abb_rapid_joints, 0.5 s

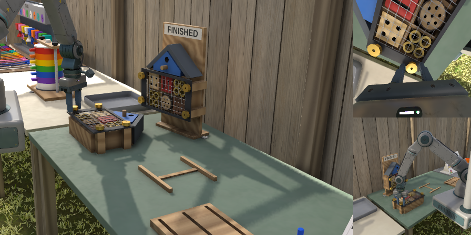R joints -51 45 -3 109 4 26 93, 379 368 99, 1 0 -100, -73 -68 -1, 39. Torso joints 610. Base. Camera 119 -1332 597, 36 88 -30, 93 -37 3
MoveAbsJ [-51.3,45.4,-2.8,108.6,4.0,25.5,93.1], vmax, fine, tool0;
g_MoveTo 38.9;
Set_torso [609.6];
Set_base [0.0,0.0,0.0];

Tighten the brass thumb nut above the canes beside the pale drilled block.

MoveAbsJ [-38.6,46.4,13.3,108.3,-20.9,27.3,47.5], vmax, fine, tool0;
